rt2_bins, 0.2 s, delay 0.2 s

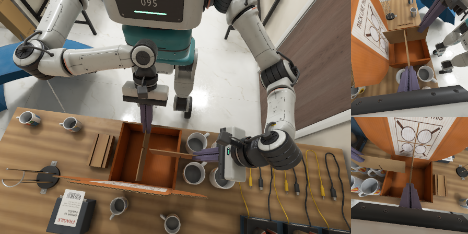R 467 16 984, 52 -1 -85, -3 -100 0, 2. L 546 195 1001, -1 -50 -87, -100 3 0, 2. Base. Camera 629 123 1559, -35 -2 -94, -11 99 2

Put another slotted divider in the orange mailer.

0 131 129 123 128 128 128 255 128 128 128 128 128 128 255 128 128 128
